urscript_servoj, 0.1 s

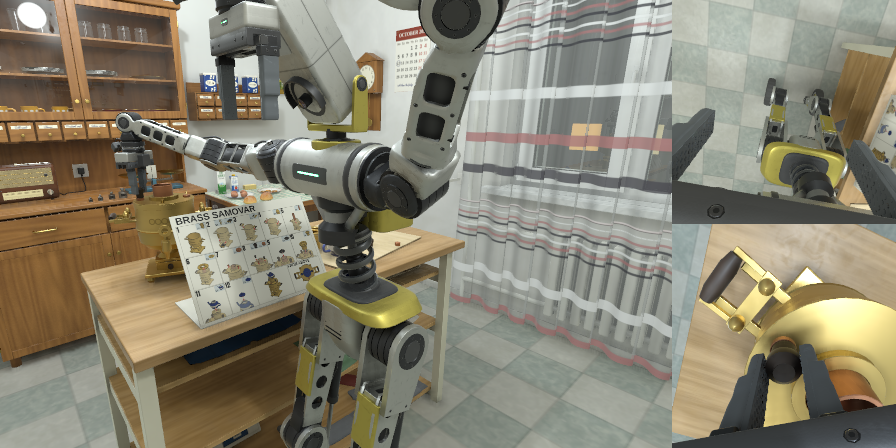R joints 64 84 -32 48 65 -111 11, 283 -714 294, 0 0 -100, -80 -60 0, 27. L joints 158 34 -111 95 146 -106 58, 307 148 528, 0 0 -100, 0 -100 0, 110. Torso joints 474. Base. Camera 559 662 524, -59 -76 -27, -79 62 -1
servoj([1.1127, 1.4680, -0.5524, 0.8347, 1.1350, -1.9395, 0.1905]) # right
rq_move(193) # right
servoj([2.7515, 0.5947, -1.9460, 1.6626, 2.5415, -1.8465, 1.0171]) # left
rq_move(0) # left
set_torso([0.474])
set_base([0.000, 0.000, 0.0000])

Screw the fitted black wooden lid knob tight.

servoj([1.0955, 1.4592, -0.5175, 0.8228, 1.1201, -1.9461, 0.6611]) # right
rq_move(219) # right
